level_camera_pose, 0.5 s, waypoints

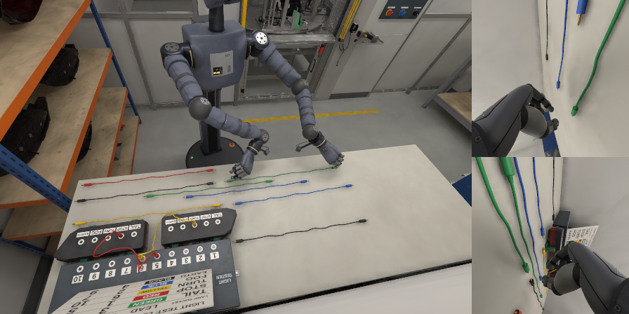R 37 841 538, -79 59 -16, 18 -3 -98, 6, tips 15 32 124, 16 62 126, 6 43 74, -10 40 66, -21 39 60. L 573 842 638, 80 58 13, -19 3 98, 7, tips 15 -31 124, 15 -63 126, 6 -44 74, -10 -40 66, -21 -39 59. Base. Camera 908, 5 79 61, 100 -6 0
R509710385421559484518497402006t500500500i500500500m500500500r500500500l500500500 L643710410580558513481503598007t500500500i500500500m500500500r500500500l500500500 B500500500

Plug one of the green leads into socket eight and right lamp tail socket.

R509725384421559484518497402006m500500499 L643725409580558513481503598007m500500499
